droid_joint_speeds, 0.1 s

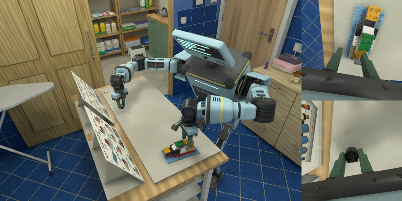R joints 118 66 -84 92 -90 95 -70, 522 -439 909, 0 0 -100, -100 -10 0, 30. L joints 140 28 -104 90 -73 85 33, 545 128 971, 2 0 -100, -45 -89 0, 44. Torso joints 365. Base. Camera 1185 543 1764, -57 -59 -58, -69 72 -5

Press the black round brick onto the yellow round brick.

[0.08, -0.33, 0.13, 0.35, 0.09, 0.18, 0.23, 1.00, 0.03, 0.62, -0.01, 0.20, -0.08, 0.14, -0.39, 0.60, 0.000, 0.000, 0.000, 0.00]
